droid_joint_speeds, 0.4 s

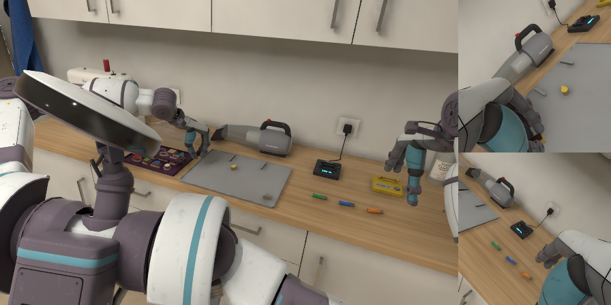R joints -29 68 113 117 99 -98 6, 384 -633 234, 0 0 -100, 100 0 0, 119, tips 21 -14 152, 30 130 154, 6 130 155. L joints 146 38 -99 116 79 -58 48, 693 -32 75, 0 -1 -100, -80 60 -1, 9, tips 22 -43 152, 34 -72 154, 9 -71 154. Torso joints 281. Base. Camera -274 -297 623, 87 13 -48, 16 -99 3

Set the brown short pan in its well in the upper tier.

[0.00, 0.00, -0.01, 0.00, 0.00, 0.01, 0.00, 0.00, 0.000, 0.000, 0.000, 0.000, 0.000, 0.000, 0.000, 0.000, 0.000, 0.07, 0.25, -0.10, 0.08, -0.23, -0.31, 0.58, 1.00, 0.000, 0.000, 0.000, 0.000, 0.000, 0.000, 0.000, 0.000, 0.000, 0.004, 0.000, 0.000, 0.000]
